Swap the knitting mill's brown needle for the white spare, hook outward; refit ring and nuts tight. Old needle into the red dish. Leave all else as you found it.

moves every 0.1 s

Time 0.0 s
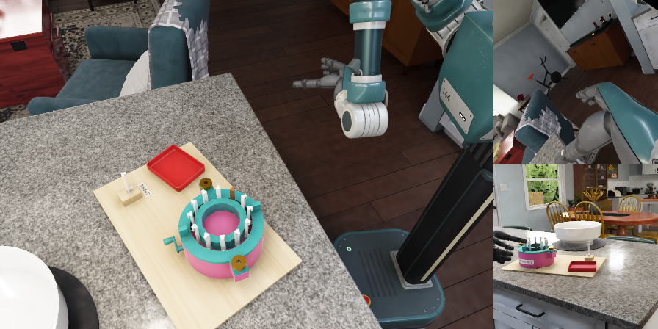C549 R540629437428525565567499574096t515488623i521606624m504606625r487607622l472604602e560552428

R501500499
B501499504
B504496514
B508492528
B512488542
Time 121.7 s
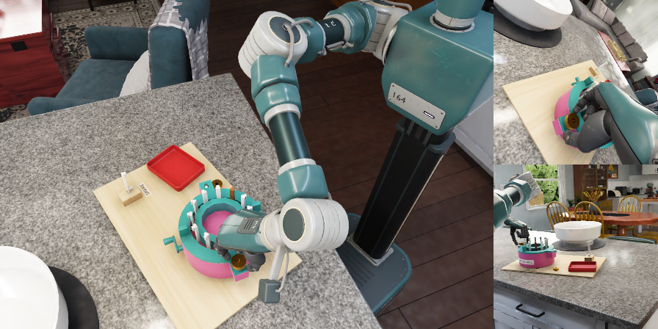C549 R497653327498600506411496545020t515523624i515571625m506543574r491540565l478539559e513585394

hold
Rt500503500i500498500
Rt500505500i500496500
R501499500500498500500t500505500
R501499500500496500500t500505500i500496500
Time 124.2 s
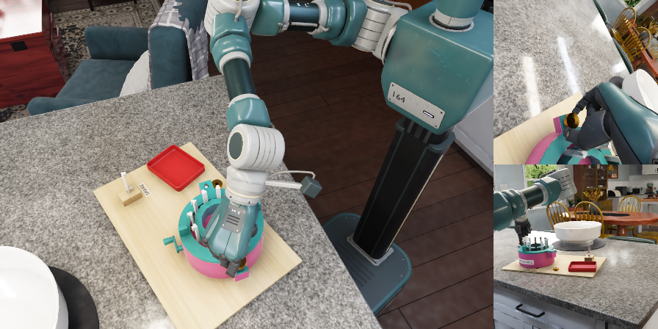C549 R496653327498600506459505409014t516527625i516567625m507544564r490541557l478541552e494584428

R502500500500522501500t500498499i500503500
R503500500500534502500i500501500
R503499500500544503500t500497500m500500503r500500502l500500501
R503499500499549503500t499497500i500501500m500500506l500500503
R502499499499552504500m500500506r500499506l501498504
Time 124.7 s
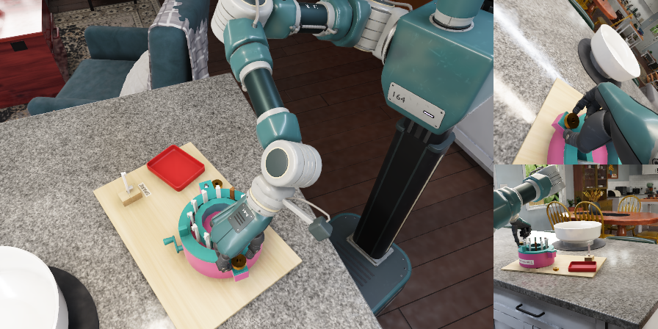C549 R496653327499600506410502456018t516523624i516569625m507543569r490541559l478541554e499580416

R502500500499553504500t499499500m500500506l501499503e524502455
R502500500499554503500i499501501r500499504
R502500500499552503500m500500503r500500502l500500502
R502500500500541502500r500500502
R503500500501528502500
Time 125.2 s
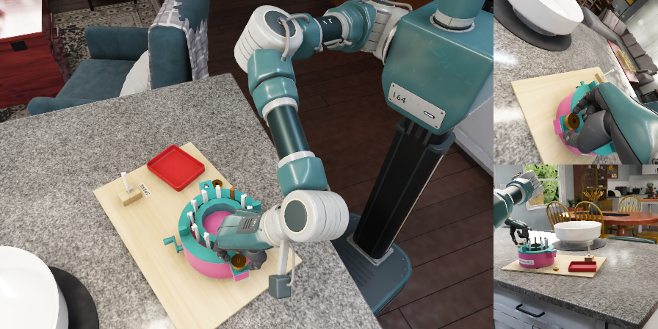C549 R497653327498600506407496537019t515523624i515571626m507543574r490540565l478540558e511583396

R502500501500515501500l501500501
hold
hold
Rl500499501
R501499500t499502500i500495499
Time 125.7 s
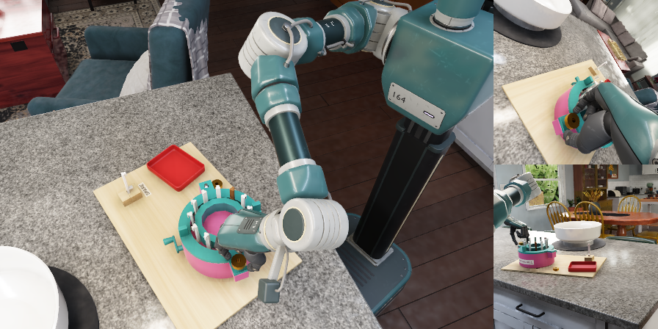C549 R497653327498600506411496545019t515523624i515571626m507543574r490540566l479539559e513585394

R501499500500499500500t500504500i501493499
R501499500500498500500i500494500
R501499500500496500500t500504500
R502500500501492500500i500502500
R502500501501480499500t500501500
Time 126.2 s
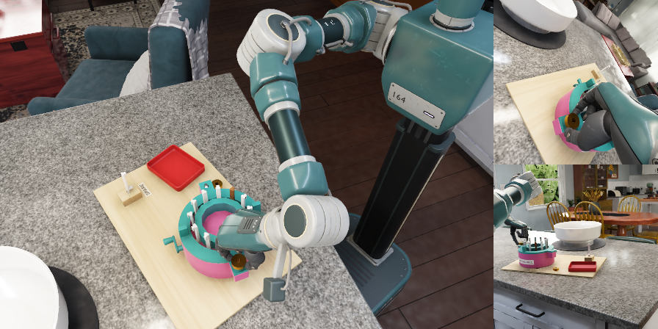C549 R497653327498600507407496537013t515527624i515567626m507543574r490540566l479539560e512584395

R501500501501467498500t500503499i501492498
R500499501501456497500t501509498i502486497m500500497r500500497l500500498
R500499501501449497500t500513497i502483496l501500497
R502500501501446497500t500514496m500500497r500500497
R502499501501446497500i502486496m500500497r500500497l501501497
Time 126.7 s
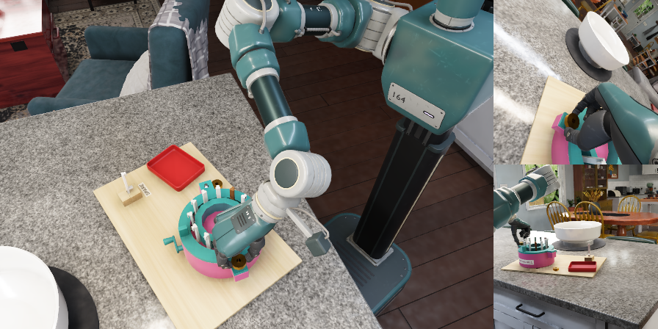C549 R496653327498600507411501455011t516528624i515565625m507543571r490540562l479539557e502579412

R502499501501446496500m500500497r500500497e480504542
R501499500501448496500m500500497r500500497l500500498
R501499500500458497500m500500497r500500497l500500498
R501499500500471498500
R501499500500485499500m500500497r500501498l500501498
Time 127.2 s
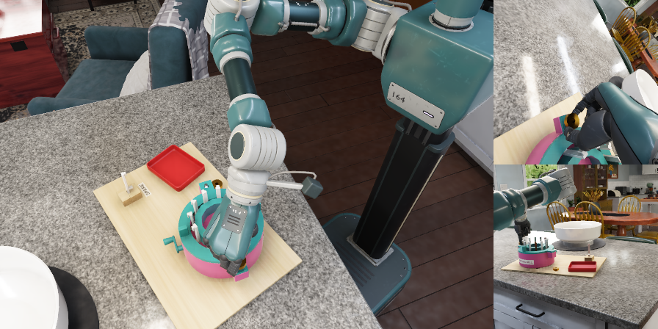C549 R496653327498600506463505407011t516528624i515565625m507543566r491540558l479540553e494583427

hold
hold
Rm500501498r499501499l500501499
Rt499510497i502489497m500501499
R501499501500501500500t500503499i501496499r500501500
R501500501500503500500t500499500i500501500m500499501r501499501l500499501
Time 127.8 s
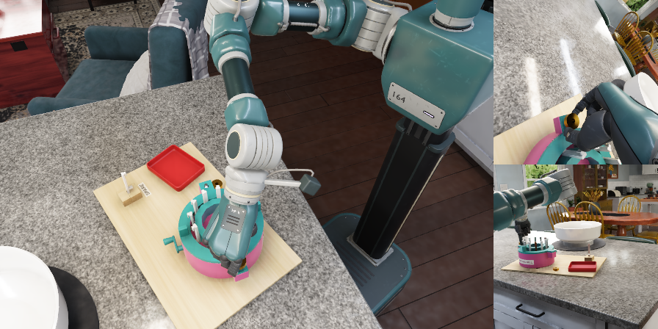C549 R496653327498600506464505407013t516527624i515565626m507544563r490541557l478541551e494584428

R502500501501506500500t500499500i500501500
R502500500501511501500t500498500i500502500
R502500500500522501500t500498500i500502500
R502500500499533502500t500497500i500503500
R503500500499543503500i500503500m500500502r500500501l501500501
